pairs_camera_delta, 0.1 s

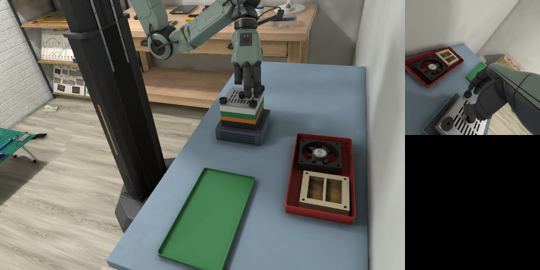R 150 -140 900, 12 80 59, -17 61 -78, 38, tips 19 27 148, 30 85 149, 8 85 150, -13 48 78. Camera 623, -12 -79 -60

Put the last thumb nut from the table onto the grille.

position x=+4 y=-27 z=+35 rotation rx=-1.7 ry=-11.5 rz=-8.6 grip=+1 thumb thumb_x=+0 thumb_y=+0 thumb_z=+0 index index_x=+0 index_y=+0 index_z=+0 middle middle_x=+0 middle_y=+0 middle_z=+0 ring ring_x=+0 ring_y=+0 ring_z=+0
